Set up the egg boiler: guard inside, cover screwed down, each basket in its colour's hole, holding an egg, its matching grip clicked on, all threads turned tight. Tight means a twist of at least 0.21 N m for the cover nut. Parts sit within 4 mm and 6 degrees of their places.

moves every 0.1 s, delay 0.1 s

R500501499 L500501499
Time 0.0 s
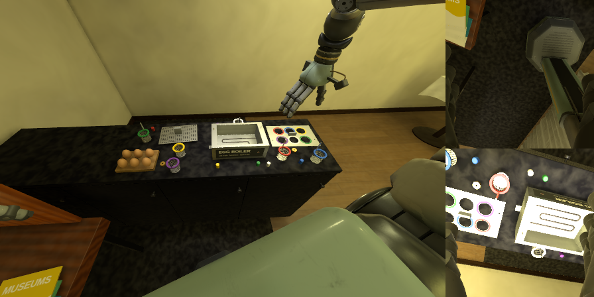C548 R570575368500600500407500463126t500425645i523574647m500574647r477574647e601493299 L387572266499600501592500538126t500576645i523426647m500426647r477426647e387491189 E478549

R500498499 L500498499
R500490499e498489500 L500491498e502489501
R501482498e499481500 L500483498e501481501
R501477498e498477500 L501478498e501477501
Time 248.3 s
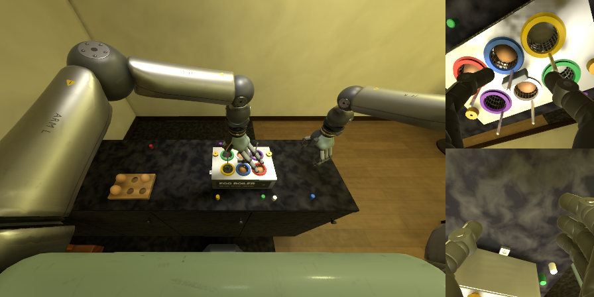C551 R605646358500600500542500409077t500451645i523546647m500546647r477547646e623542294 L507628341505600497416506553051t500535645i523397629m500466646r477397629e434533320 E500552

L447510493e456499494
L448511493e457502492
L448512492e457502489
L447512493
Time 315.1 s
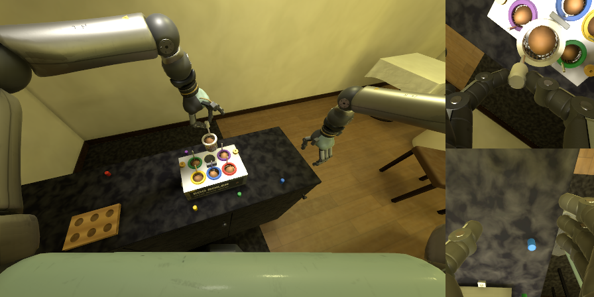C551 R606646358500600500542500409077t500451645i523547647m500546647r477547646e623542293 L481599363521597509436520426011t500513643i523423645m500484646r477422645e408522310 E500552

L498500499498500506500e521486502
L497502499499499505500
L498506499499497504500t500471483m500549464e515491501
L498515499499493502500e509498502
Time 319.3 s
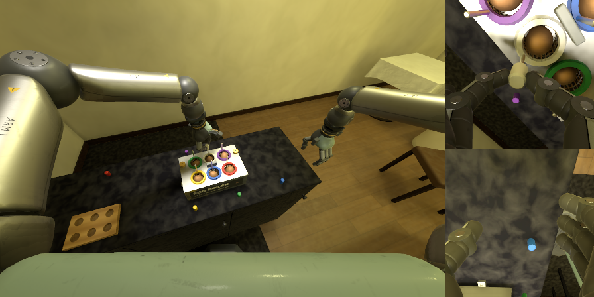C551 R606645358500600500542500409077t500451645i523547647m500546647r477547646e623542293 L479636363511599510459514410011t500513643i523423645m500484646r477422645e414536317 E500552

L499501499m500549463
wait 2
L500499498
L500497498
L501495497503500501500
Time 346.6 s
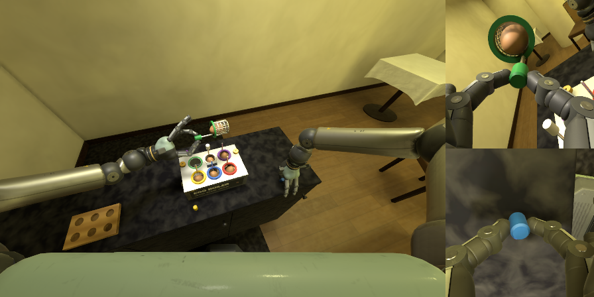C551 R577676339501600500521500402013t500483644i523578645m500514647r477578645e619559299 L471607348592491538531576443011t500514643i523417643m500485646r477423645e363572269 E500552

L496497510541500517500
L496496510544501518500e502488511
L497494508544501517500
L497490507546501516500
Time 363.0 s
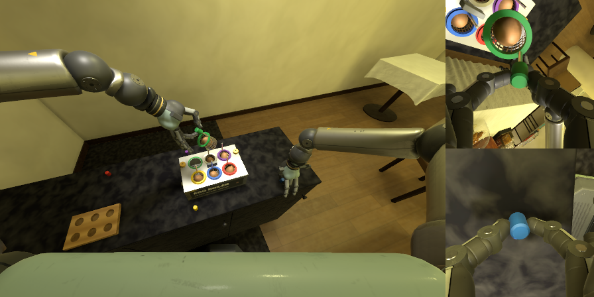C551 R577676339501600500521500402013t500483644i523578645m500514647r477578645e619559299 L475595349565572525538440571011t500515644i523417643m500486645r477423646e371528281 E500552

L499498493509500473500
L498499494509500473500
L497499494509500474500
L498499496506500484500
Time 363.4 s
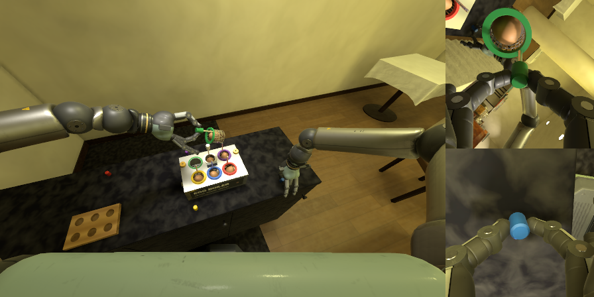C551 R577676339501600500521500402013t500483644i523578645m500514647r477578645e619559299 L474593347587537533511421561011t500515644i523417643m500486645r477423646e361546268 E500552

hold
L501500500501500498500
hold
hold
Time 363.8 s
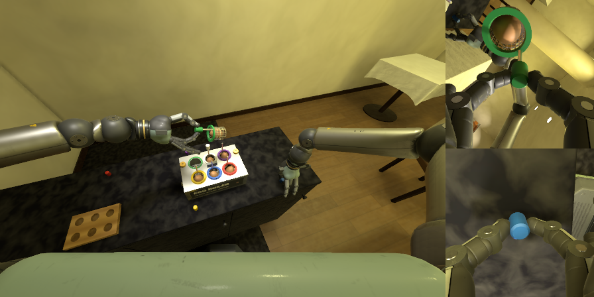C551 R577676339501600500521500402013t500483644i523578645m500514647r477578645e619559299 L474593347589532534506419559011t500515644i523417643m500486645r477423646e360547267 E500552

hold
hold
hold
hold
hold
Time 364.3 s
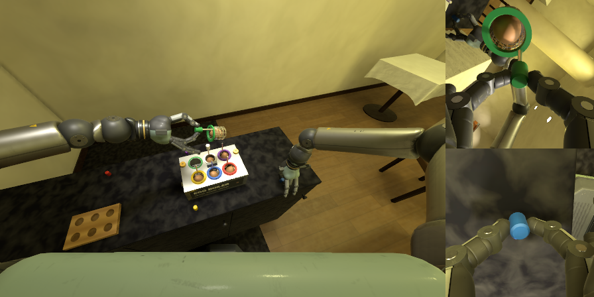C551 R577676339501600500521500402013t500483644i523578645m500514647r477578645e619559299 L474593347589532534506419559011t500515644i523417643m500486645r477423646e360547267 E500552

L500500498502500495500
L498500497503500491500e500505499
L496501498504500490500
L497500498504500490500
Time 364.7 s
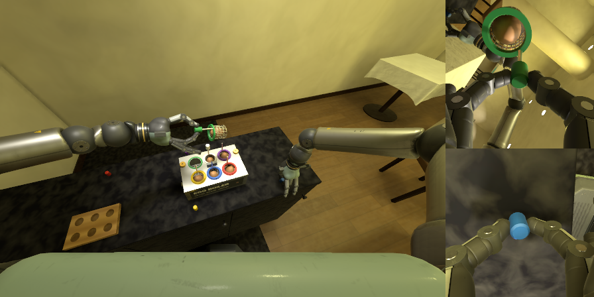C551 R577676339501600500521500402013t500483644i523578645m500514647r477578645e619559299 L473593346591521535498417556011t500515644i523417643m500486645r477423646e360549266 E500552

L498501498503500490500e499513499
L498501498503500491500
L498501498504500491500
L499500498500500490500
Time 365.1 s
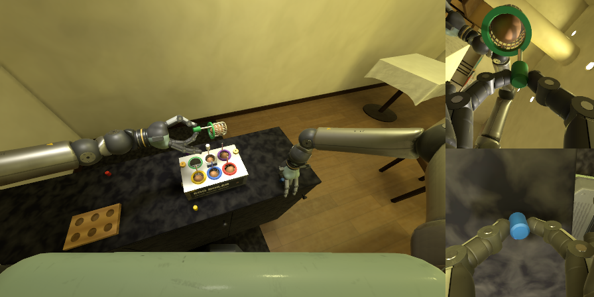C551 R577676339501600500521500402013t500483644i523578645m500514647r477578645e619559299 L472593346593507535487415552011t500515644i523417643m500486645r477423646e360555266 E500552

L497501504481500486500
L495501509462502482500
L496502511455504480500
L496504511452504480500
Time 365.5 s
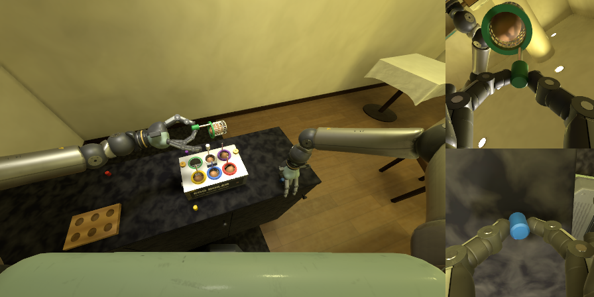C551 R577676339501600500521500402013t500483644i523578645m500514647r477578645e619559299 L470593349595498532471454584011t500515644i523417643m500486645r477423646e361558269 E500552

L497507510452504482500e505506512
L498508508451504484500
L499509506450503486500
L499510504455502490500
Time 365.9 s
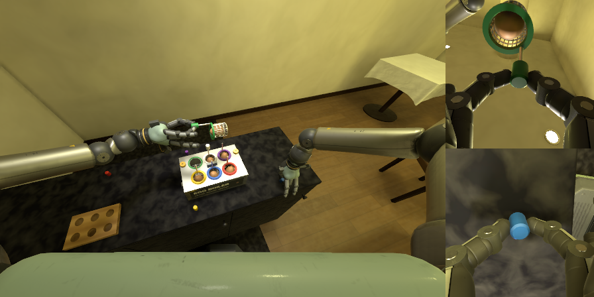C551 R577676339501600500521500402013t500483644i523578645m500514647r477578645e619559299 L469596353595497530473531591011t500515644i523417643m500486645r477423646e363561272 E500552

L500502499491501500500
L501493495529499510500e500491500
L502490492547498515500e497487497
L504490489551498517500
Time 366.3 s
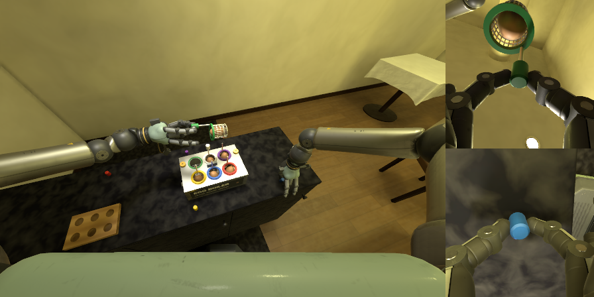C551 R577676339501600500521500402013t500483644i523578645m500514647r477578645e619559299 L469595352595500530470506595011t500515644i523417643m500486645r477423646e362559272 E500552

L504493487550498518500
L504495487549498519500
L505498487548499520500
L506500487548500521500e497492494
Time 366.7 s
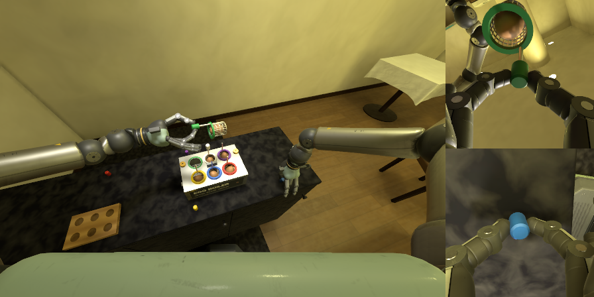C551 R577676339501600500521500402013t500483644i523578645m500514647r477578645e619559299 L471592348594505534479432570011t500515644i523417643m500486645r477423646e360556267 E500552

L506503487548500520500e498493496
L505505487550501520500
L504508488550501519500
L503510490549502517500
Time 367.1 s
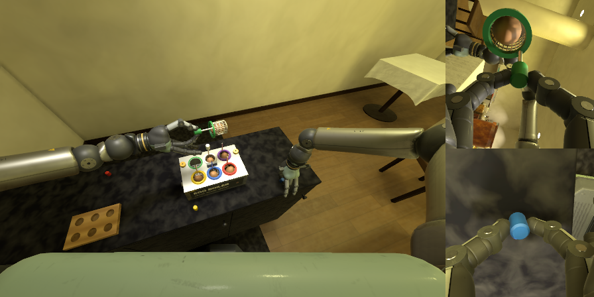C551 R577676339501600500521500402013t500483644i523578645m500514647r477578645e619559299 L473595343592508539507400505011t500515644i523417643m500486645r477423646e359555265 E500552

L502512493550502515500
L501511495544501512500
L500503498510500502500
L500494501474500493500
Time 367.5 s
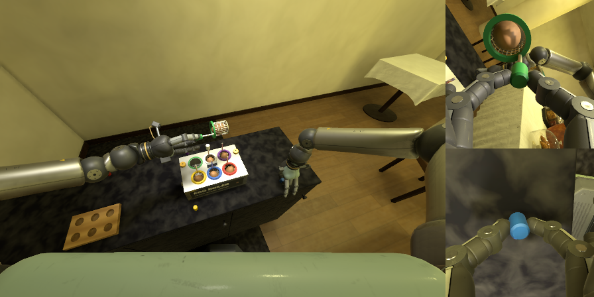C551 R577676339501600500521500402013t500483644i523578645m500514647r477578645e619559299 L474598341592504540522412458011t500515644i523417643m500486645r477423646e359558265 E500552

L499489503457499488500
L498490505455498486500
L498492507456498484500
L497494508456499483500
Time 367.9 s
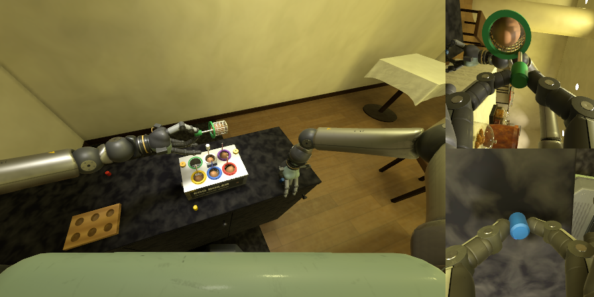C551 R577676339501600500521500402013t500483644i523578645m500514647r477578645e619559299 L473594344592509538501402522011t500515644i523417643m500486645r477423646e359556264 E500552

L496496509456499482500
L495498510457499482500e503499509
L496500510458500482500
L496501510456500481500
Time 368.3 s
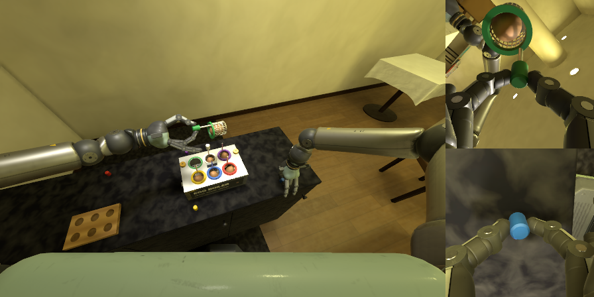C551 R577676339501600500521500402013t500483644i523578645m500514647r477578645e619559299 L471592348594507534479433571011t500515644i523417643m500486645r477423646e360556266 E500552

L496504509456500482500
L496506508456501483500
L497508508456501484500
L498510507455501486500e505505510
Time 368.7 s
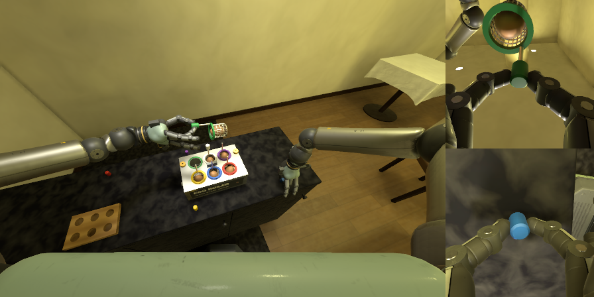C551 R577676339501600500521500402013t500483644i523578645m500514647r477578645e619559299 L469595353595502530470507595011t500515644i523417643m500486645r477423646e362560270 E500552

L499510504454500487500e505504508
L499510503454499488500e503504505
L500512500453499489500
L500512498454499490500
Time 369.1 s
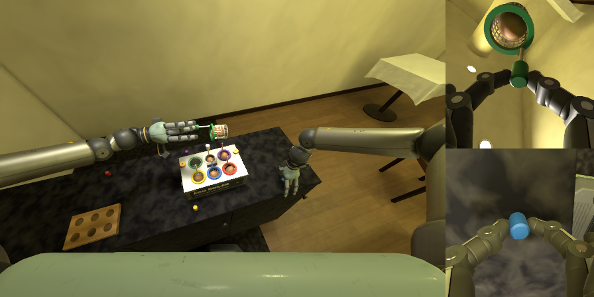C551 R577676339501600500521500402013t500483644i523578645m500514647r477578645e619559299 L469599354596504529477571566011t500515643i523417643m500486645r477423646e363562272 E500552

L500512496453497489500
L500511494454496488500
L501510492455496487500
L502509491455495486500e500505497
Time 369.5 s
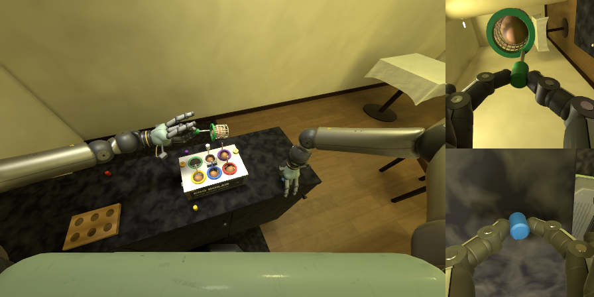C551 R577676339501600500521500402013t500483644i523578645m500514647r477578645e619559299 L469604353595506530492600503011t500515643i523417643m500486646r477423646e362565270 E500552

L503507490455495484500e499505496
L503505490460496485500e499505496
L502504492474497490500e499503497
hold
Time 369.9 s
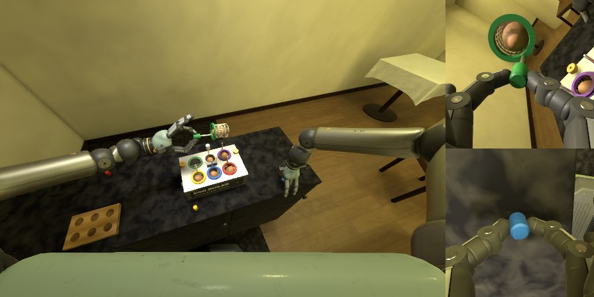C551 R577676339501600500521500402013t500483644i523578645m500514647r477578645e619559299 L470607349594505533514585450011t500514643i523417643m500486646r477423646e362567268 E500552

hold
hold
hold
hold
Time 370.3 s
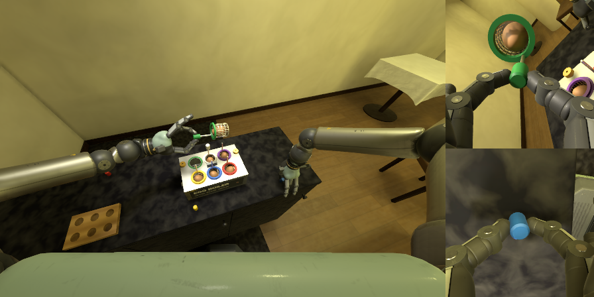C551 R577676339501600500521500402013t500483644i523578645m500514647r477578645e619559299 L470607349594504534514585449011t500514643i523417643m500486646r477423646e362567268 E500552

hold
L501500498
hold
L501501499
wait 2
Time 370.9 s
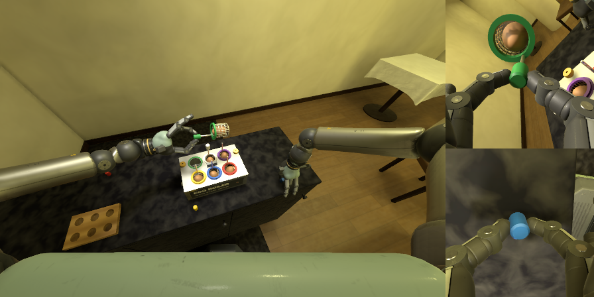C551 R577676339501600500521500402013t500483644i523578645m500514647r477578645e619559299 L470607349594505534514585449011t500514643i523417643m500486646r477423646e362567268 E500552

L500500499499500501500
L498498498496500510500
L496497497493500519500
L493496497492501524500
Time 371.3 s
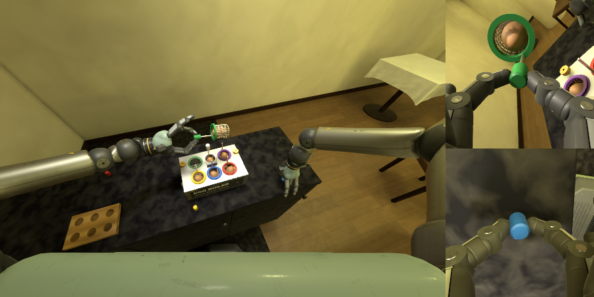C551 R577676339501600500521500402013t500483644i523578645m500514647r477578645e619559299 L470606349593516533505583445011t500514643i523417643m500485646r477423646e360562266 E500552

L492496498491501526500
L491495500491500527500
L491496501491500527500
L490495502490500528500e515470532
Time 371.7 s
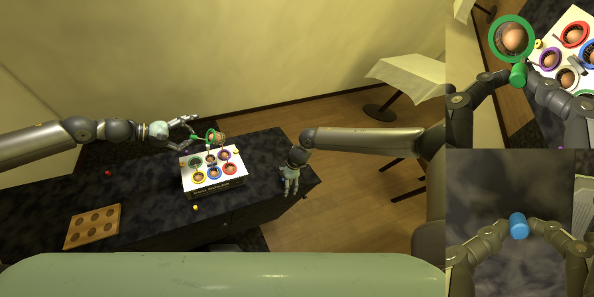C551 R577676339501600500521500402013t500483644i523578645m500514647r477578645e619559299 L466605349580554528475571434011t500514643i523417643m500485646r477423646e362552271 E500552

L490495502490500528500
L492494502491500528500
L494494502491500526500
L497496501494500516500
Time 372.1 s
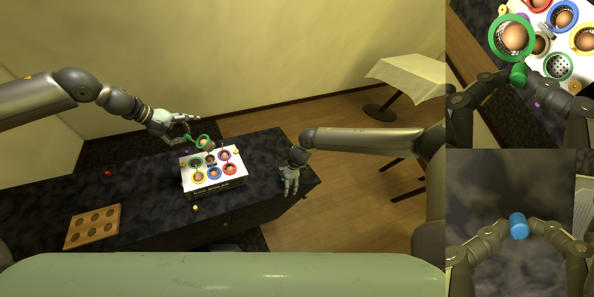C551 R577676339501600500521500402013t500483644i523578645m500514647r477578645e619559299 L461603350551584518451545425011t500514643i523417643m500485646r477423646e372539287 E500552

L499499499
hold
Lt500470483m500547464
hold
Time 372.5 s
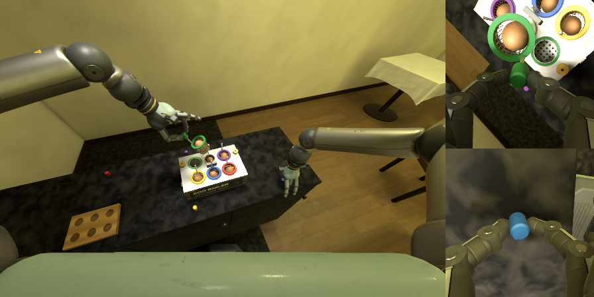C551 R576676339501600500521500402013t500483644i523578645m500514647r477578645e619559299 L460602350542589515447538424011t500514643i523417643m500485646r477423646e374537289 E500552

hold
L502501499
hold
hold
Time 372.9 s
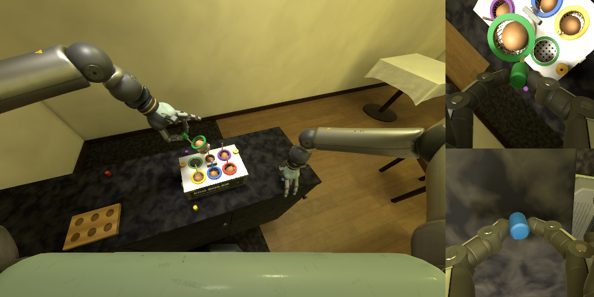C551 R577676339501600500521500402013t500483644i523578645m500514647r477578645e619559299 L460603350543589514447537424011t500514643i523417643m500485646r477423646e374537289 E500552

hold
L497499499500499506500
L495497500499498511500
L497496501497499513500e524477518
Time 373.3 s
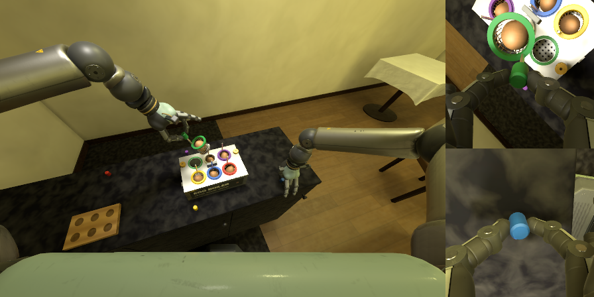C551 R577676339501600500521500402013t500483644i523578645m500514647r477578645e619559299 L460603350539591514446535423011t500514643i523417643m500485646r477423646e376536291 E500552

L498496501496500513500e528473518
L498496501496500512500e528472515
L498497500497500510500e525476511
L497498499497500508500
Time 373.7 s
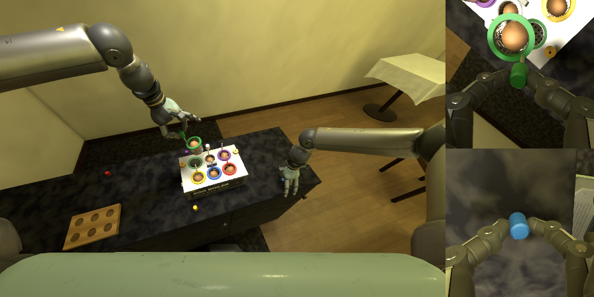C551 R576676339501600500521500402013t500483644i523578645m500514647r477578645e618559299 L458601351520598509441519421011t500514643i523417643m500486646r477423646e388523298 E500552

L498499499498500506500
L498501501499504505500
L499505502499512504500
L500513506499528502500e513498508
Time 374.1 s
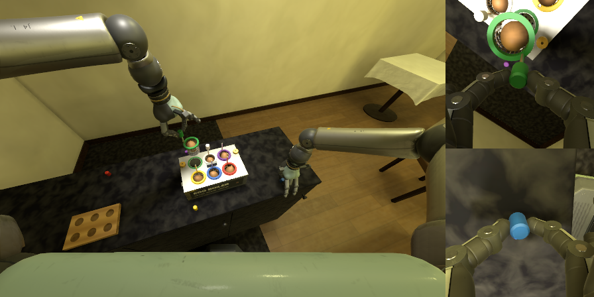C551 R577676339501600500521500402013t500483644i523578645m500514647r477578645e619559299 L457601352511599505436511424011t500514643i523417643m500486646r477423646e394520301 E500552

L502521510500543500500e517500511
L504525512500550499500e520502513
L506526511500552499500e524503515
L509525509500552499500e529502516
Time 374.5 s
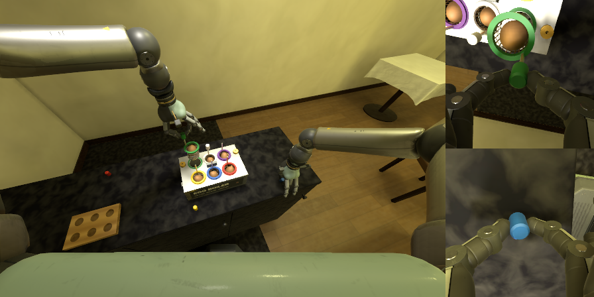C551 R577676339501600500521500402013t500483644i523578645m500514647r477578645e619559299 L458610356511599497403510478011t500514643i523417643m500486646r477423646e402521307 E500552

L510523506501548500500e530502515
L507517503501533500500e522501510
L503510500500517499500
L500504499500506499500
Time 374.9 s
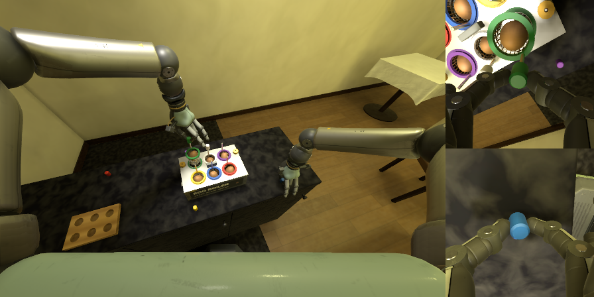C551 R576676339501600500521500402013t500483644i523578645m500514647r477578645e618559298 L462619359507599492408510537011t500514643i523417643m500486646r477423646e410522311 E500552

hold
L498500498501500500500
L499500498m500547463
hold
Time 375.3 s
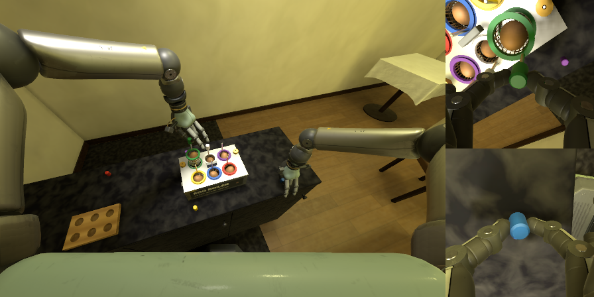C551 R577676339501600500521500402013t500483644i523578645m500514647r477578645e619559299 L462619359507599492409510540011t500514643i523417643m500486646r477423646e410522311 E500552

hold
hold
L498500499
L497500498
L498500498
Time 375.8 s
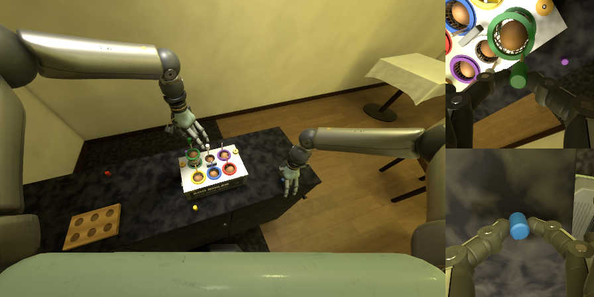C551 R576676339501600500521500402013t500483644i523578645m500514647r477578645e619559299 L462619359507599492409510540011t500514643i523417643m500486646r477423646e410522311 E500552

hold
hold
hold
L499502499
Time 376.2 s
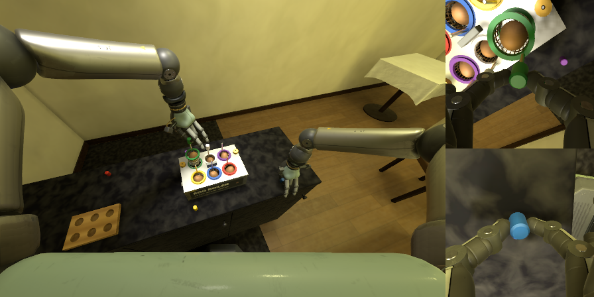C551 R576676339501600500521500402013t500483644i523578645m500514647r477578645e619559299 L462619359507599492409510540011t500514643i523417643m500486646r477423646e410522311 E500552

L499504498501500499500
L499504498
hold
hold
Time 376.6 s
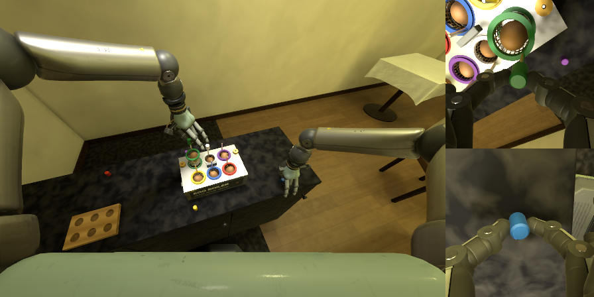C551 R576676339501600500521500402013t500483644i523578645m500514647r477578645e619559299 L462620359508599493409510540011t500514643i523417643m500486646r477423646e409523311 E500552

hold
hold
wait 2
L500503499
L501507499
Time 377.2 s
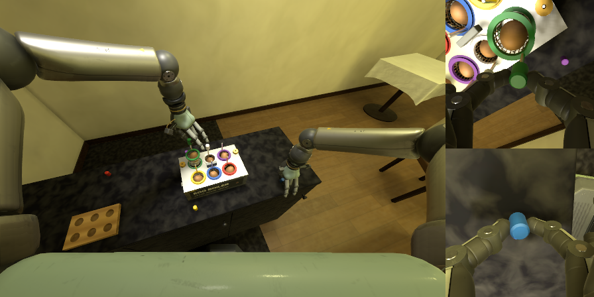C551 R576676339501600500521500402013t500483644i523578645m500514647r477578645e619559299 L462620359508599493409510540011t500514643i523417643m500486646r477423646e409523311 E500552

L500508498
L499506499
L499503499
hold
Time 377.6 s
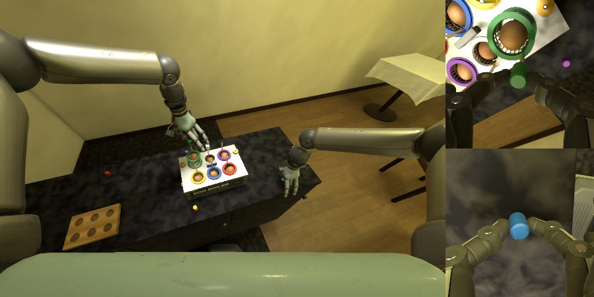C551 R576676339501600500521500402013t500483644i523578645m500514647r477578645e619559298 L462623359508599493409510540011t500514643i523417643m500486646r477423646e409524311 E500552

hold
L499500499500499499500
Lt500471484m500548462
L499501498500500500500
